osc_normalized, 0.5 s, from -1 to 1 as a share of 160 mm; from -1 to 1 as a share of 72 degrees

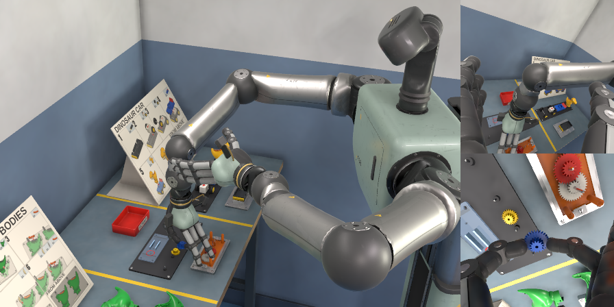R 575 -160 63, 0 0 -100, -72 69 0, 20, tips 0 -20 129, 23 92 138, 0 18 131, -23 87 140. L 515 -33 445, 57 -82 -7, -76 -56 33, 126, tips 0 76 145, 23 -74 147, 0 -74 147, -23 -74 147. Camera 527 1134 1118, -5 -86 -50, -100 5 2

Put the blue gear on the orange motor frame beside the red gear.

[-0.470, -0.230, 0.000, 0.002, 0.008, 0.283, 0.91, 0.000, 0.000, 0.000, 0.000, 0.019, -0.016, 0.000, 0.000, 0.000, 0.000, 0.000, 0.000, -0.002, -0.004, 0.001, 0.000, 0.000, 0.000, -1.00, 0.000, 0.000, 0.000, 0.000, 0.000, 0.000, 0.000, 0.000, 0.000, 0.000, 0.000, 0.000]
